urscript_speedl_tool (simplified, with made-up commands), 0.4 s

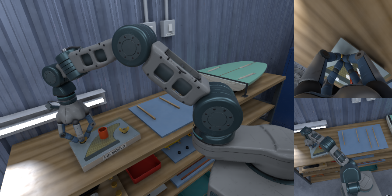R -301 384 494, 0 100 -1, 86 0 51, 18, tips 0 -18 156, 11 0 153, 0 19 156, -12 0 153. Base. Camera 445, -4 43 90, 100 10 0

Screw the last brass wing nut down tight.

speedl(in_tool([0.005, 0.048, -0.096, 0.04, 0.13, -0.58]), a=5)
rq_move(145)
set_thumb([0.000, -0.069, 0.008])
set_index([0.077, 0.000, 0.010])
set_middle([0.000, 0.071, 0.009])
set_ring([-0.072, 0.000, 0.009])
set_base([0.000, 0.000, 0.000])
